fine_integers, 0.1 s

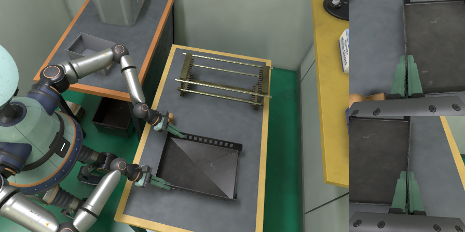R 588 -27 805, 82 2 -57, 0 -100 -4, 3. L 593 223 806, 80 -3 -59, 0 -100 6, 3. Camera 693 -329 1886, -12 51 -85, 97 23 0
58781,-2662,80486,-27462,338,-14438,288,59284,22316,80632,27580,461,13879,281

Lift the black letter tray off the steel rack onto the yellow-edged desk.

58635,-2605,80335,-27216,288,-14431,0,59265,22317,80240,27538,545,13909,5
